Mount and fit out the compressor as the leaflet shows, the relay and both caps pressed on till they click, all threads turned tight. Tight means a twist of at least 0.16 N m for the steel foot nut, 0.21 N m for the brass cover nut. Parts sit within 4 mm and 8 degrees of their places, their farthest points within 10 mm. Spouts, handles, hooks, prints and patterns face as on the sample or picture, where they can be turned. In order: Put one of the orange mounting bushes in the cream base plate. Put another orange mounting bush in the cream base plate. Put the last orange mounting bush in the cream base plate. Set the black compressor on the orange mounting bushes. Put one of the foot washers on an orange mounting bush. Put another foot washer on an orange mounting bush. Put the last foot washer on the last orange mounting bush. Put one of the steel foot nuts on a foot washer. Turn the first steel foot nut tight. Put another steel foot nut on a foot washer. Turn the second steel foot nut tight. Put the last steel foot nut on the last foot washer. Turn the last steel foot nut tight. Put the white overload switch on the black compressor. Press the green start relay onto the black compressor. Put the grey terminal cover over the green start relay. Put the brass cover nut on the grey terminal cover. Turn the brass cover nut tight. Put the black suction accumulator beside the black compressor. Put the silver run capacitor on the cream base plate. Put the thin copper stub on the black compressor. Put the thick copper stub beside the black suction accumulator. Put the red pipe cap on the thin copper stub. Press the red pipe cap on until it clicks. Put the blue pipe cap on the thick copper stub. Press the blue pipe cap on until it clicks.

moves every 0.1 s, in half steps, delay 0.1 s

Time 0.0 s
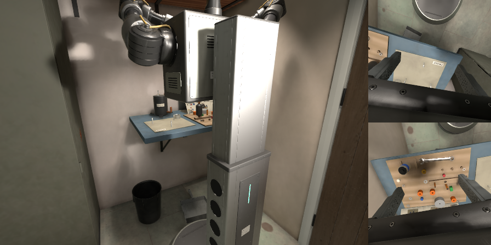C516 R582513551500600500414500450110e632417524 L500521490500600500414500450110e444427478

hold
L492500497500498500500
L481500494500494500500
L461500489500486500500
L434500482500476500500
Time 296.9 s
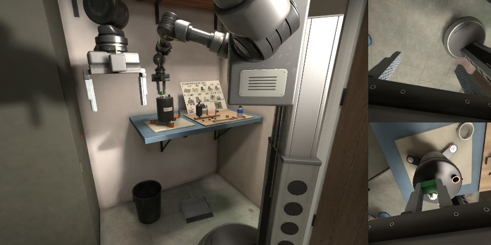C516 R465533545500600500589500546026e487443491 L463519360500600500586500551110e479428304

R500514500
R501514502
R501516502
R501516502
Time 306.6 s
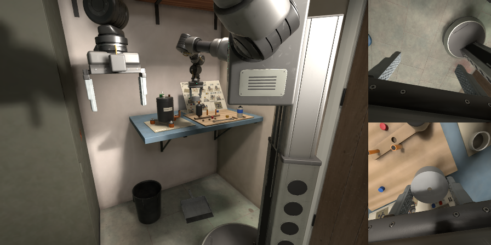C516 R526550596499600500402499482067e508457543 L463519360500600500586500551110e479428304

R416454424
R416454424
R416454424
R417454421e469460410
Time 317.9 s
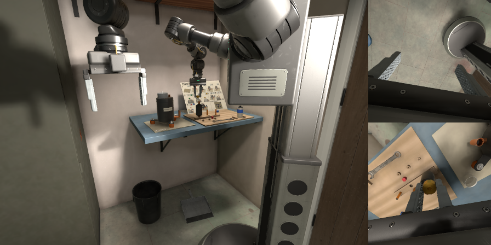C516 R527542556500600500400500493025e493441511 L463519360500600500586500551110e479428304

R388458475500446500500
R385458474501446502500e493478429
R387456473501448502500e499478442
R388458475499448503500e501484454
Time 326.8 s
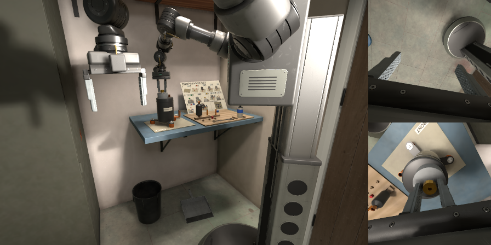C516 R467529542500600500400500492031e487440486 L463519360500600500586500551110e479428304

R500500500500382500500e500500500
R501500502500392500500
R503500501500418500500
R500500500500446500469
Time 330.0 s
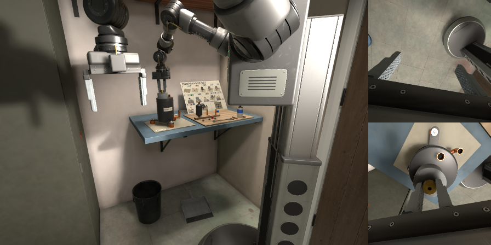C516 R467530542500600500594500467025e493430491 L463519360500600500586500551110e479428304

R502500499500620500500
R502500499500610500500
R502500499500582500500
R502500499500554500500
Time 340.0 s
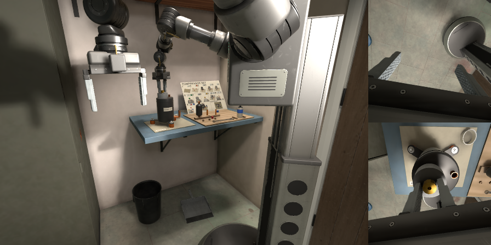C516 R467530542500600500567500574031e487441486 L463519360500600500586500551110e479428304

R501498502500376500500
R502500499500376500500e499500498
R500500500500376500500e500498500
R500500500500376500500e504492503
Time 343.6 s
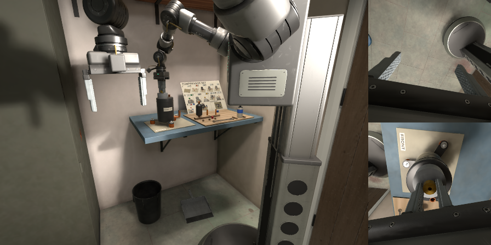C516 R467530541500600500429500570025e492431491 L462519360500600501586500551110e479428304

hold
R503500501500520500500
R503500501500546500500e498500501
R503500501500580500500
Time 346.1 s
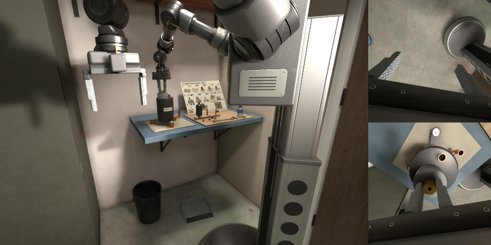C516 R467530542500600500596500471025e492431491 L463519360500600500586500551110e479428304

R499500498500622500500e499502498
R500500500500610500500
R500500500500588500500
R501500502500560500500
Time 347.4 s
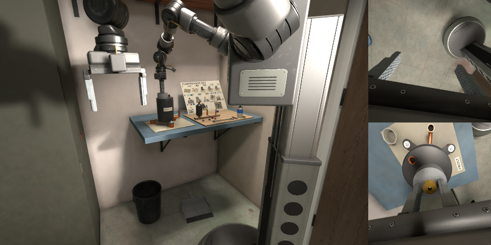C516 R467530542500600500527500404033e494429492 L463519360500600500586500551110e479428304

hold
hold
hold
R500488500
R503478501500500500526
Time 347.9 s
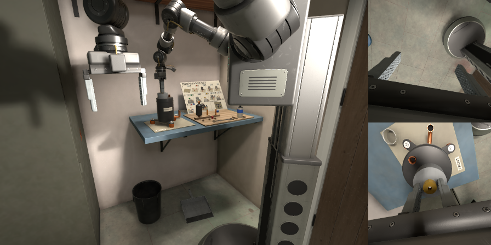C516 R467530542500600500526500403033e494429492 L463519360500600500586500551110e479428304

R513470504
R527474509
R547492516500502500500
R566512524
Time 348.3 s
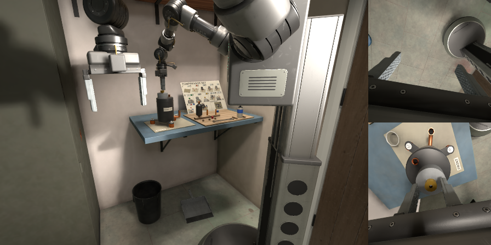C516 R469525543500600500526500403050e496426492 L463519360500600500586500551110e479428304

R586530532500504500500
R598538537500504500500
R609542541500504500500
R611542540500504500500
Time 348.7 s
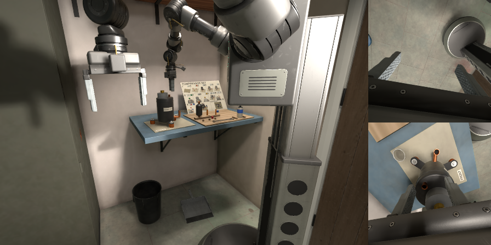C516 R485530549500600500524500403059e496426496 L463519360500600500586500551110e479428304

R611542540500504500500
R608540539499504498500
R606540540499504498500
R603540539502506499500
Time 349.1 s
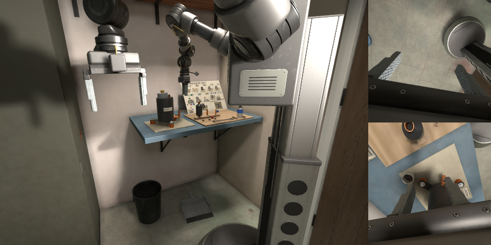C516 R507538557499600500521500402059e497430508 L463519360500600501586500551110e479428304

R594540535
R577538528500504500500
R552542518
R532546510
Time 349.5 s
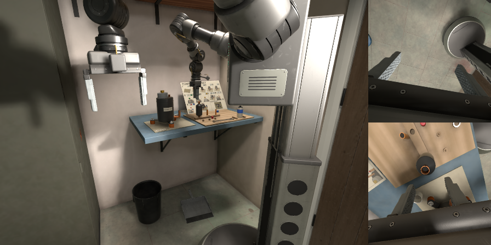C516 R525545563500600500519500402059e502436524 L463519360500600500586500551110e479428304

R513540504
R505526502
R500512500
hold
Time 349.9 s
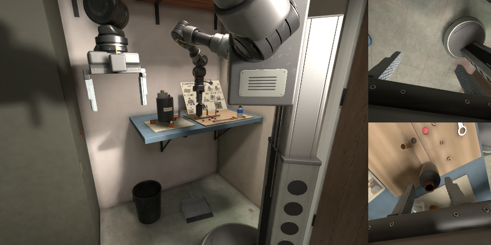C516 R531554565500600499518500402059e502443530 L463519360500600500586500551110e479428304

hold
hold
hold
R500508500
R498520501
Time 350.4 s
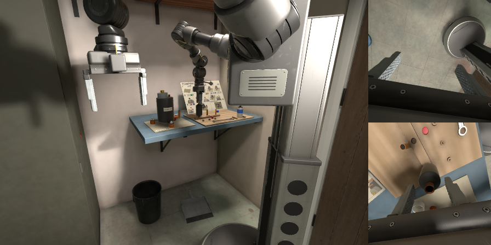C516 R531555565500600500518500402059e502444530 L463519360500600500586500551110e479428304

R498534501e497524511
R500542500e496534513
R500546500e496536513
R500544500e495538512
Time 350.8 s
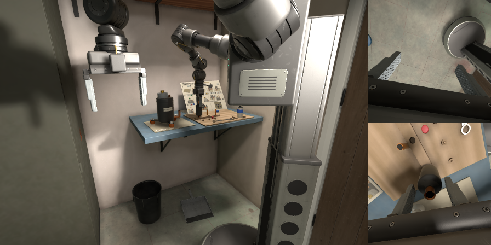C516 R530561565500600500518500402059e502448532 L463519360500600500586500551110e479428304

R500534500e498524510
R500520500e498516505
Re498508501
R500502500
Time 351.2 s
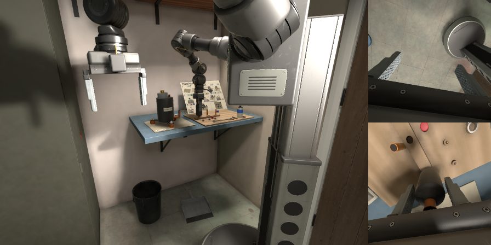C516 R530567565500600500518500402059e501454534 L463519360500600500586500551110e479428304

R500500500
R500500500500500500460
R502500499500500500460
R500500500500500500460
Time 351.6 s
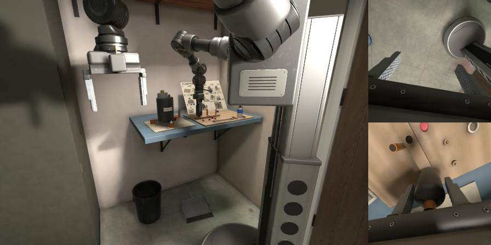C516 R530568565500600500518500402055e501455534 L463519360500600500586500551110e479428304

R500500500500500500460
R500500500500500500490
R500500500500500500490
R500500500500500500490
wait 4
R500488500
R500474500
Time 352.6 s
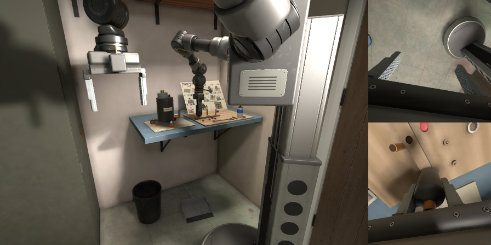C516 R530568565500600500518500402047e501455534 L463519360500600500586500551110e479428304

R495456496
R487442489
R468442478
R449452466
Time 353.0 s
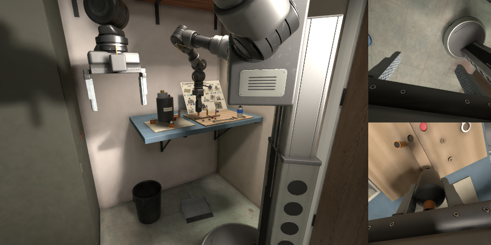C516 R529561565500600500518500402047e501448531 L463519360500600500586500551110e479428304

R426456453
R413454444e471456409
R406452440e475456403
R411454440e482462408
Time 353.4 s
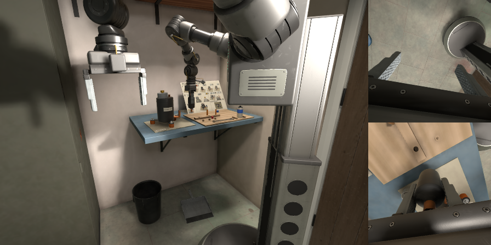C516 R513551555500600500518500402047e495440515 L462519360500600500586500551110e479428304

R422458448e489468418
R435466457500500500500e496472435
R450476469
R464486478
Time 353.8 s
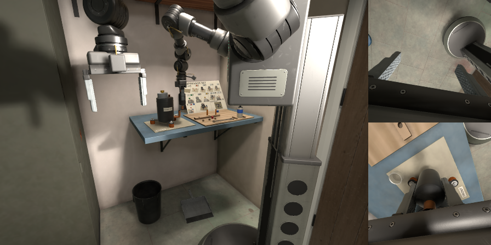C516 R498543544500600500518500402047e493433499 L463519360500600500586500551110e479428304

R479498486
R492508493
R499508498
hold
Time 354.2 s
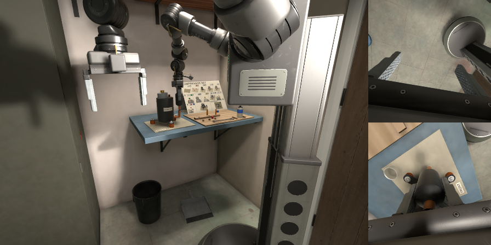C516 R494544542500600500518500402047e492433494 L463519360500600500586500551110e479428304

hold
hold
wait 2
R500502500
R500506500
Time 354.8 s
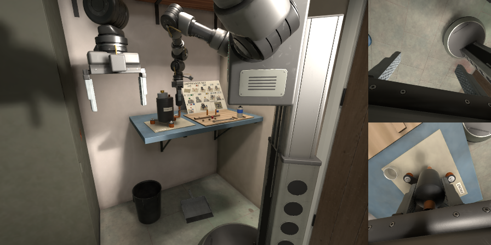C516 R494544542500600500518500402047e492433495 L463519360500600500586500551110e479428304

R502510499
R502510499
R501514497
R499516498
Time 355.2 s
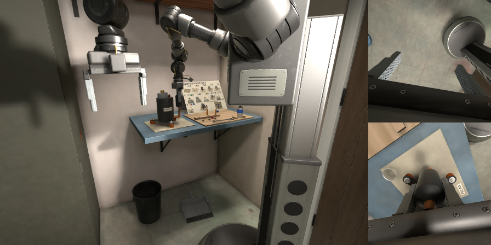C516 R494546542500600500518500402047e491435495 L463519360500600500586500551110e479428304

R502518499
R502518499
R502516499
R502512499
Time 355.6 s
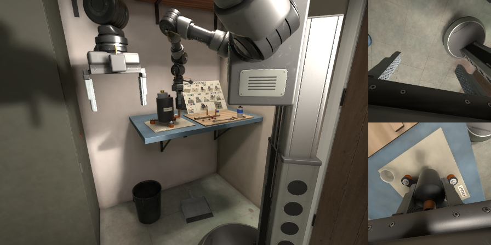C516 R494550542500600500518500402047e490438496 L463519360500600500586500551110e479428304

hold
hold
hold
R500514500499500498510
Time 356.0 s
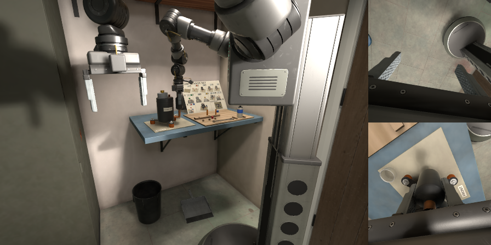C516 R494550542499600500518500402047e489439496 L463519360500600501586500551110e479428304

R502514499499500498508
hold
hold
hold
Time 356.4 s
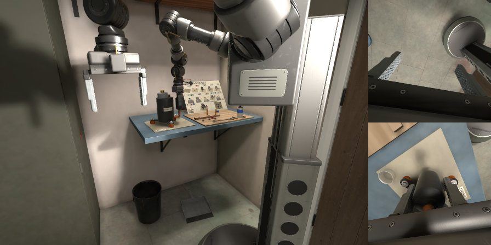C516 R494552542500600500518500402055e489440497 L463519360500600500586500551110e479428304

hold
hold
R500500500
hold
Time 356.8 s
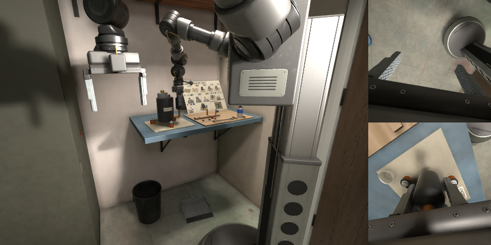C516 R495552542500600500518500402055e489440497 L463519360500600501586500551110e479428304

hold
hold
R500486500
R502470499
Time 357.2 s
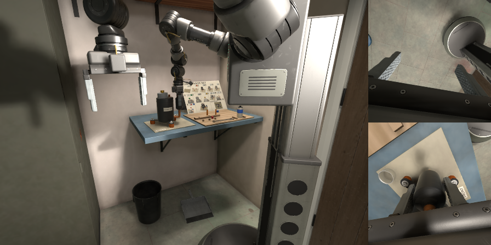C516 R494552542500600500518500402055e489440497 L463519360500600500586500551110e479428304

R507446501
R515430503500500500497
R531434509
R553452511
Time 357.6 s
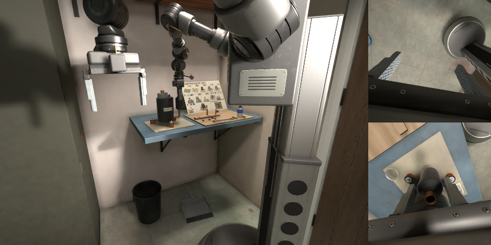C516 R496541542500600500518500402055e492433494 L463519360500600500586500551110e479428304

R579480518e525472535
R599502526
R614518529
R621526530500500500500
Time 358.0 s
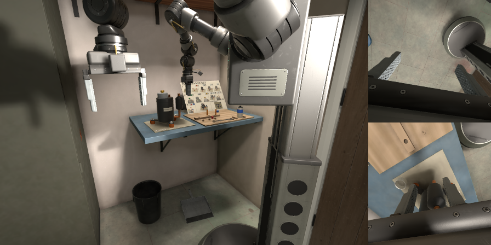C516 R513537546500600500518500402052e497426500 L463519360500600501586500551110e479428304

R623528529
R623526529e549514608
R626526530e562514612
R626528530e571518612
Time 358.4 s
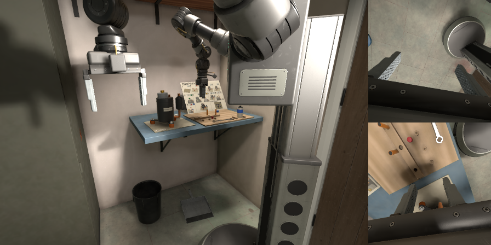C516 R538543552499600500518500402052e504429520 L463519360500600501586500551110e479428304

R624528531e578524608
R623526529e587526604
R623526529e594528595
R623526529e601532587
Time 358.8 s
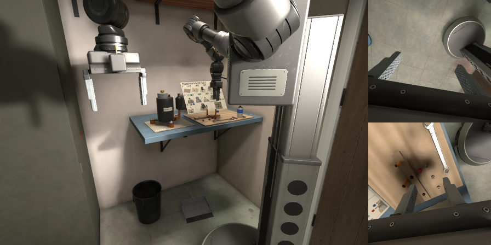C516 R563548558500600500518500402052e520433543 L463519360500600501586500551110e479428304

R623526529
R623526529
R618526527
R608524526
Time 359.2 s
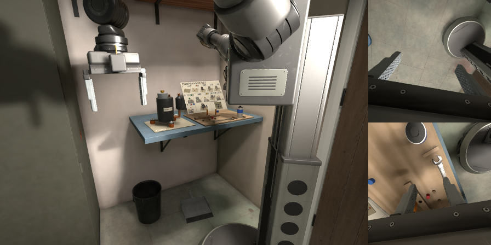C516 R588554565500600500518500402052e541441559 L463519360500600501586500551110e479428304

R592520522
R572516517
R548510511
R530504505
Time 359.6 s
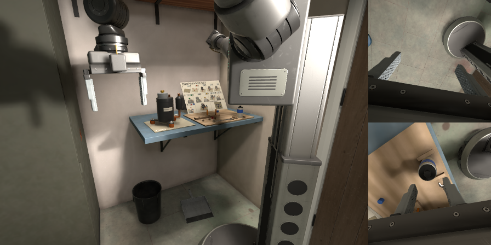C516 R604558568500600499518500402052e558448567 L463519360500600500586500551110e479428304

R513502503
hold
R500500500
hold
hold
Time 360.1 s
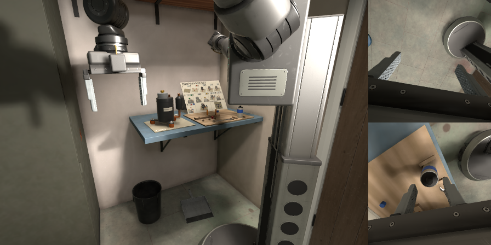C516 R608558569500600500518500402052e561450568 L463519360500600500586500551110e479428304

R501510502
R501522502
R501536502
R500546500
R500550500
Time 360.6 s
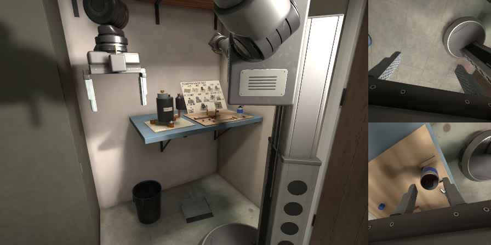C516 R609562570500600500518500402052e563452569 L463519360500600500586500551110e479428304

R500548500
R500536500
R500524500
hold
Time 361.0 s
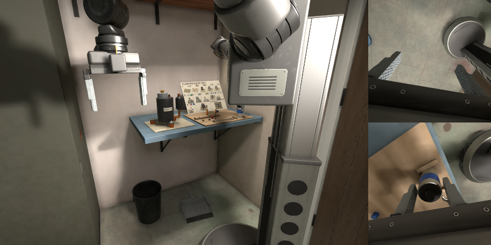C516 R609572570500600500518500402052e567457571 L463519360500600500586500551110e479428304

hold
R499500498
R499500498500500500493
hold
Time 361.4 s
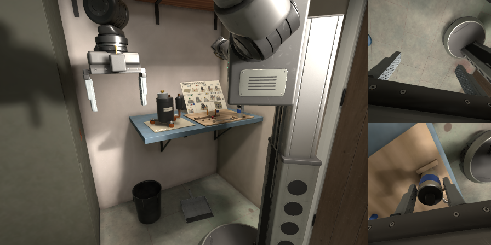C516 R609573570500600500518500402052e567458571 L463519360500600500586500551110e479428304

hold
R500500500500500500493
hold
R500500500500500500493
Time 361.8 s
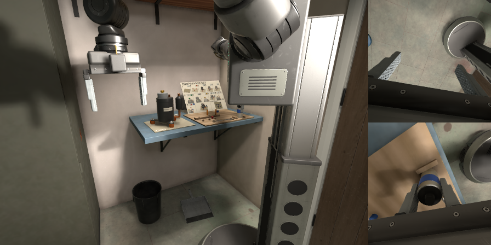C516 R609573570500600500518500402041e567458571 L463519360500600500586500551110e479428304

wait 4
R500486500
R500470500
R496444500
R487424500
R470422502
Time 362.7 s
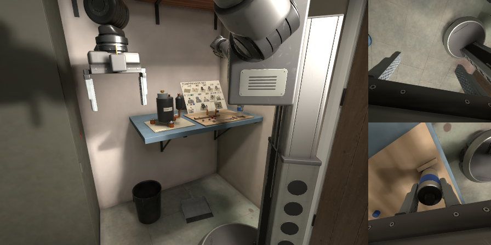C516 R608568570500600500518500402041e564455570 L463519360500600500586500551110e479428304

R448436504
R422458506
R398478507
R381492509
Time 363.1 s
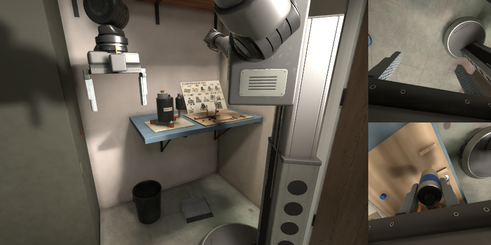C516 R599555570500600500518500402041e552445565 L463519360500600500586500551110e479428304

R375498510e411476454
R370500511e414480450
R370502511e417486448
R372502510e421490446
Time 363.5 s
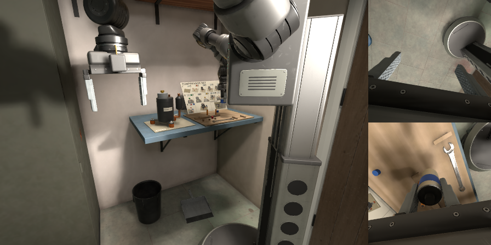C516 R573554572500600500518500402041e533440555 L463519360500600500586500551110e479428304

R370502511
R372500510
R370500511
R370500511
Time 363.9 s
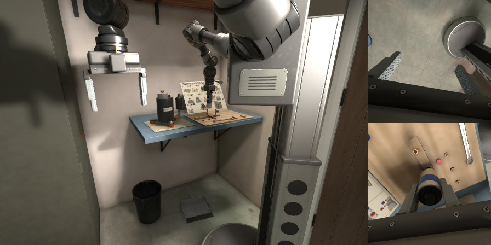C516 R547554574500600500518500402041e518439544 L463519360500600500586500551110e479428304

R373500511
R373500511
R373502511
R375502510e476510476
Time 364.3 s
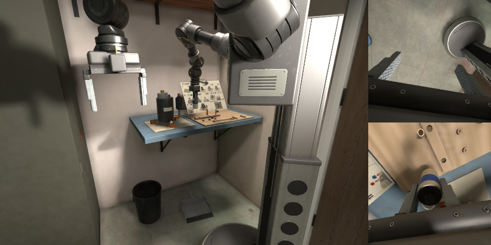C516 R521555577500600500518500402041e507440535 L463519360500600500586500551110e479428304

R381502509e480516483
R396506508e474530484
R416516507e474540489
R445534503
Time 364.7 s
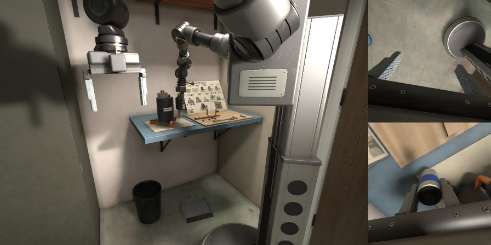C516 R497556579500600500518500402041e502444530 L463519360500600500586500551110e479428304

R468546503
R488542502
R496528502e491530500
R500512500
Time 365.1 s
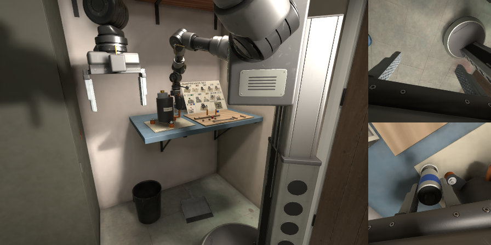C516 R488564579500600500518500402041e499453531 L463519360500600500586500551110e479428304

hold
hold
hold
hold
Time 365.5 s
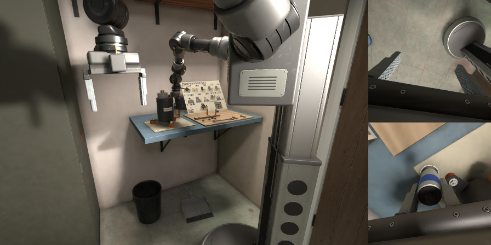C516 R488565579500600500518500402041e499455531 L463519360500600500586500551110e479428304

R503504501
R502510499
R502514499
R500518500
R500526500
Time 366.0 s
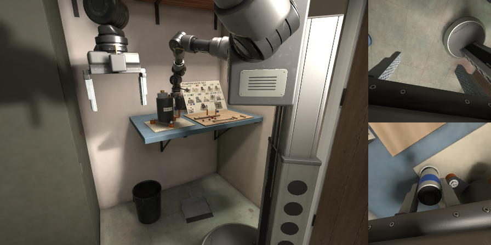C516 R488567579500600500518500402041e498457531 L463519360500600500586500551110e479428304

R500534500
R500530500
R500522500e496524500
R500510500e493518495
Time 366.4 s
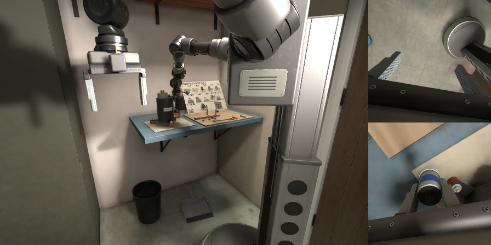C516 R489573579500600500518500402041e498461532 L463519360500600500586500551110e479428304

Re496508497
hold
hold
hold
